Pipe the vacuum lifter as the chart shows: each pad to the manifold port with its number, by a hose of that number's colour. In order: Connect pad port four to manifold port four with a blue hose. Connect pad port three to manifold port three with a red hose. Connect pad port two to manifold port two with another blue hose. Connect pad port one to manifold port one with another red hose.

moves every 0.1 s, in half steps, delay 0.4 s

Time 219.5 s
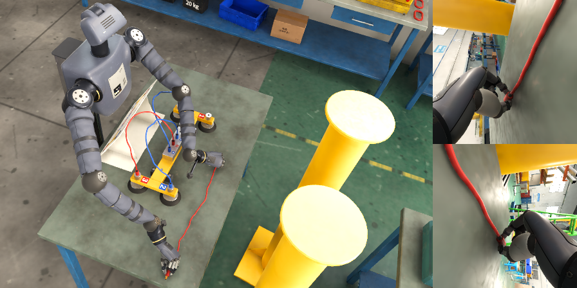C551 R496911401489574433595488470002t513535624i517559625m507544568r490540560l479540554e422821451 L550911548532574560407512534001t512465624i519441625m507456568r491460560l479460554e496839597

R523428569515484512500t504509497i500492497m500501498l500501499e488436481 L512444541489504509500t505491498i500509497m500499498r500499499l500499499
R526428581519482514500t503510497i500490497r499501499l500501499e493436485 L517442556485504511500t503490497i502511496
R528434585521482514500t503512496i502488495r499502499e497444490 L518442560483506512500t501487496i502513496r499498499
R528442587521480514500t502515495i502486495l500501500e503452494 L518446562483506512500t501484495i502515495
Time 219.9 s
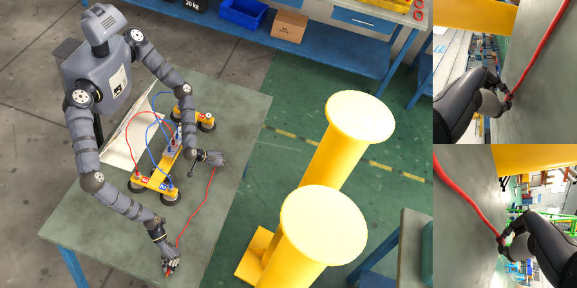C551 R497905404489576435596490472002t513534624i517559625m507544564r490541557l479540552e419814448 L550906549531575559407512534002t513466624i516441625m507456564r490459557l479460552e501836603

R529446591523480514500t503517494i503484494e512454499 L516448564483506512500t501482494i502517494
R529452593523480516500t503519493i503482493e524458504 L517450568483506514500t502480493i503519492
R531458597523480516500t503521492i504480492e529462507 L519454570480506516500t501483494i503517493
R530464599523480516500e533470509 L519458572480506516500t501485495i502515494
